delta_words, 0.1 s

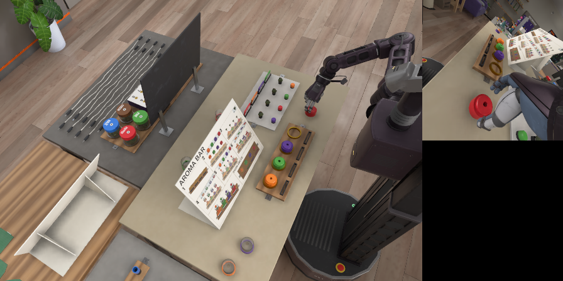R 379 1145 917, 0 100 0, -70 0 -72, 60, tips 12 3 105, 19 76 105, 6 75 106, -8 34 56, -18 33 50. Base. Camera 1201, -7 83 55, 100 8 0

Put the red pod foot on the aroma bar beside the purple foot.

R down 4 tipaway 0 close 1t501502500i500499500m500499500r500500499l500500500 B500500500
